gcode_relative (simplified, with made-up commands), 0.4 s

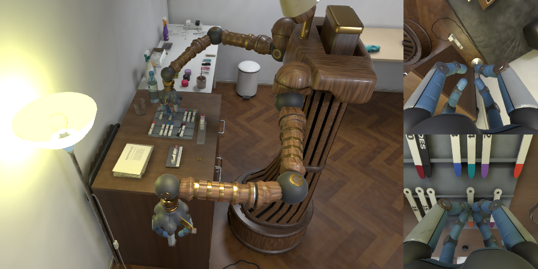R 720 -129 877, 0 0 -100, 72 -69 0, 12, tips 0 -16 177, 16 1 177, 1 16 177, -16 -1 177. L 503 780 1017, 0 0 -100, -17 99 0, 33, tips 0 26 179, 26 0 179, 0 -26 178, -27 0 179. Base. Camera 311 1361 2062, 10 -74 -67, -99 -14 0

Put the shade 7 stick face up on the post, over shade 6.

T1 G91 G1 X-2.4 Y5.3 Z50.4 A0.0 B0.0 C0.0 S0.0
T2 G91 G1 X0.0 Y0.0 Z0.0 A0.0 B0.0 C0.0 S32.9
